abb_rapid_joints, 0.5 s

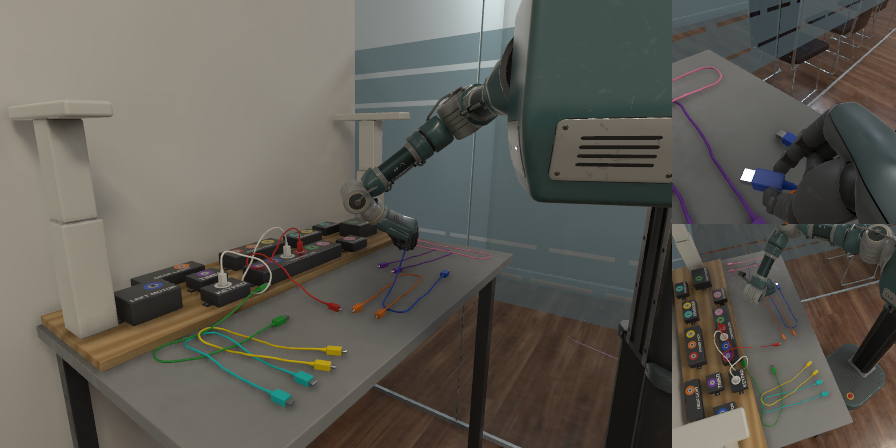R joints 73 72 -111 87 -107 101 29, 310 -546 80, -5 -52 -85, -100 -2 7, 4, tips 16 33 124, 16 61 126, 7 44 65, -10 41 58, -22 41 52. Torso joints 753. Base. Camera 154 533 402, 31 -92 -23, -95 -31 -1
MoveAbsJ [73.0,72.1,-111.3,87.1,-107.0,101.3,29.0], vmax, fine, tool0;
g_MoveTo 4.4;
Set_thumb [15.7,32.9,124.3];
Set_index [15.9,60.5,126.1];
Set_middle [6.6,44.0,64.9];
Set_ring [-10.0,40.9,57.7];
Set_little [-21.8,40.9,52.4];
Set_torso [752.9];
Set_base [0.0,0.0,0.0];

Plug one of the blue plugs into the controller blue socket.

MoveAbsJ [80.7,69.4,-113.3,89.5,-111.4,102.9,5.2], vmax, fine, tool0;
g_MoveTo 0.0;
Set_thumb [16.5,40.1,122.4];
Set_index [16.9,52.5,124.0];
Set_middle [6.6,44.7,64.5];
Set_ring [-10.0,42.8,57.0];
Set_little [-21.4,40.8,52.9];
Set_base [-0.1,0.1,0.0];
